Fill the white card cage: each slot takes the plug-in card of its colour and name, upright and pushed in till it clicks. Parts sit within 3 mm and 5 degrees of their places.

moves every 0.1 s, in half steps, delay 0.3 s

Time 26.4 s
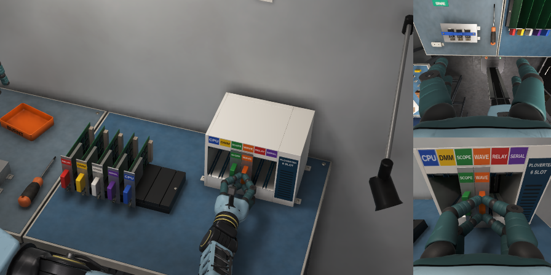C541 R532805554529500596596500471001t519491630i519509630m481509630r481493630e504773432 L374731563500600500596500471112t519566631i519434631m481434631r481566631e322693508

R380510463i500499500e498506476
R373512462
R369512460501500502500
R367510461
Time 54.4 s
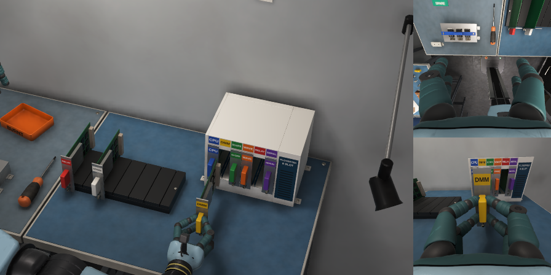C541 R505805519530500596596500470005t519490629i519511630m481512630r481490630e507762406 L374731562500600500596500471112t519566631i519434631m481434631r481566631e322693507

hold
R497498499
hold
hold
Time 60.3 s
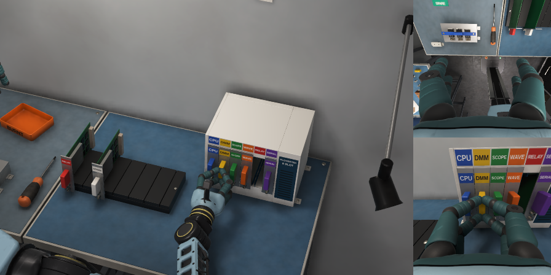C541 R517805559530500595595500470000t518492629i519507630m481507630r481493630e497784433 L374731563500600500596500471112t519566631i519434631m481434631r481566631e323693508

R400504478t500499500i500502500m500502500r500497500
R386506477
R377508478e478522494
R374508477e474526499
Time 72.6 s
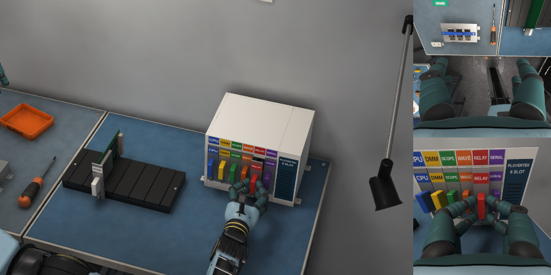C541 R538805547530499595595501470013t518484630i519513631m481514630r481485630e500781425 L374731562500600500596500471112t519566631i519434631m481434631r481566631e322693507

R498498504t500502501i500496500m500496500r500504500
R500498509t500505500i500494500m500495500r500505500
R503496517t500506500i500494500m500495500r500505500
R506496527m500495500r500505500
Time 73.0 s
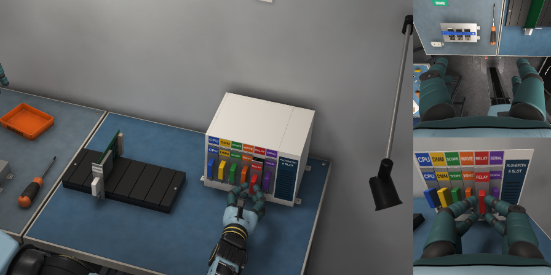C541 R537805545530500596596500470008t518486631i519510631m481511631r481487631e500781423 L374731562500600500596500471112t519566631i519434631m481434631r481566631e322693507

R510496534t500505500m500496500r500505500
R510498538t500506497i500491495m500492496r500508496
R509498536t500523487i500467477m500468478r500532479
R506498531t500521488i500468479m500470480r500530481
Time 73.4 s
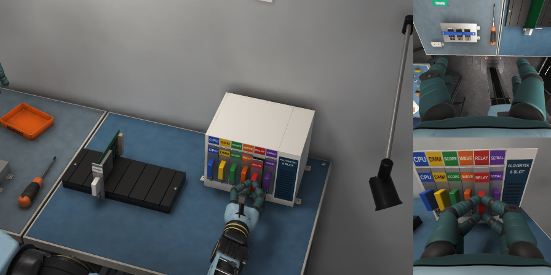C541 R539805549530500596596501470000t518491632i519505632m481506631r481492631e500780428 L374731562500600500596500471112t519566631i519434631m481434631r481566631e322693507

R507498528i500469479r500530480
R505498529t500533475i500454455m500456457r500545457
Rt500539466i500451440m500453442r500549442
R506498527
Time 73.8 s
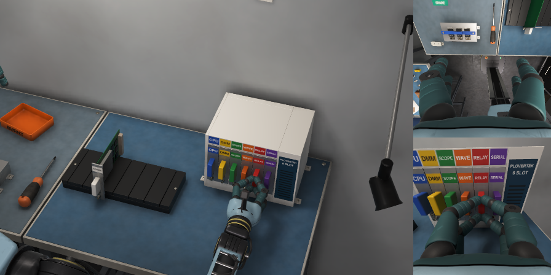C541 R540805552530500596596500470000t518493631i519505631m481505631r481493631e500780433 L374730560500600500596500470112t519566631i519434631m481434631r481566631e323693508

hold
hold
R501498513m500453443r500548443
R496498500t500532476i500457457m500458459r500543459
R494498494t500512492i500480486m500481487r500521486
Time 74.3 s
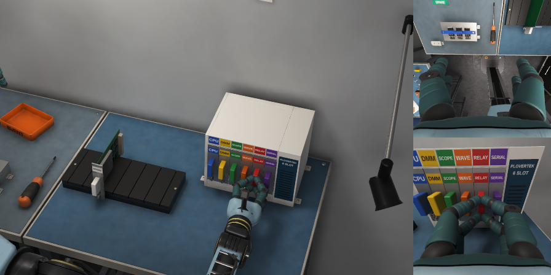C541 R540805552529500596596500471000t518493631i519505631m481505631r481493631e500780433 L374730560500600501596500470112t519566631i519434631m481434631r481566631e323693508

R491498489t500497499i500504499m500504499r500498499
R485498474t500489500i500514500m500514500r500488500
R479498450t500492502i500512501m500511501r500491501e506496450
R474490423t500483501i500519501m500519501r500482501
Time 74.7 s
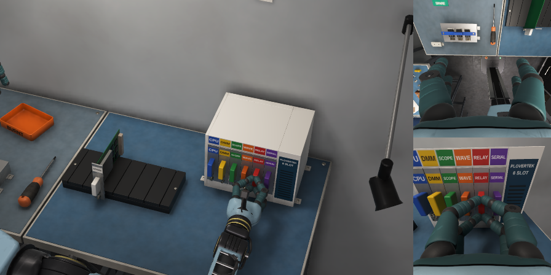C541 R540805552530500595595500470000t518493630i519505630m481506630r481493630e500780431 L374731562500600500596500471112t519566631i519434631m481434631r481566631e323693508

R471486404t500476501i500525501m500525501r500476501
R469478400t500479500i500521500m500521500
R468472408
R473470428
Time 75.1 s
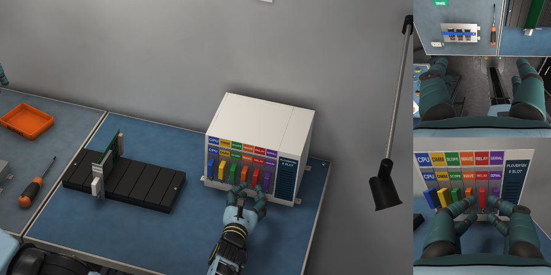C541 R536804541530500595595501470033t518475631i519524631m481524631r481477631e501779418 L374731562500600500596500471112t519566631i519434631m481434631r481566631e322693507

R478474448
R485480465
R488486479e509472488
R493492488
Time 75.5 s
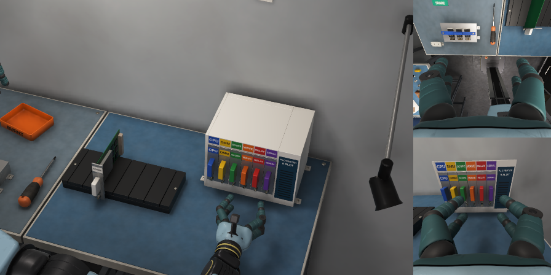C541 R532800527530501596596500470060t518462631i519538631m481538631r481463631e503771405 L374731562500600500596500471112t519566631i519434631m481434631r481566631e322693507

hold
hold
hold
hold
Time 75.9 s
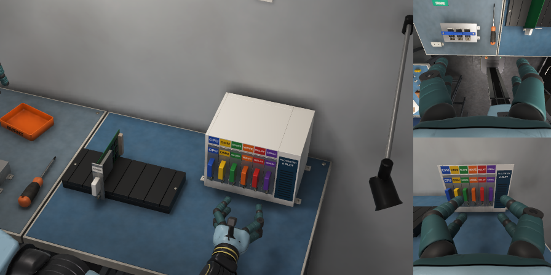C541 R531799525530500596596500470060t518462631i519538631m481538631r481463631e504767403 L374731562500600500596500471112t519566631i519434631m481434631r481566631e322693507

hold
hold
hold
hold
